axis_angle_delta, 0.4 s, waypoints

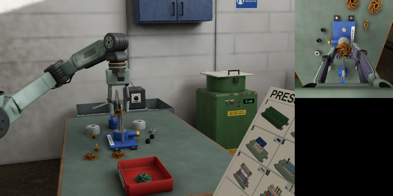R 694 -16 132, 0 0 -100, -100 -4 0, 44. Base. Camera 582 -1113 370, 19 96 -18, 98 -20 -3

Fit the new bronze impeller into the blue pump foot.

position: 0.0 0.0 -1.3; rotation: -0.80 0.58 -0.14 0.1; gripper: 3.5
base: 0.0 0.0 0.0
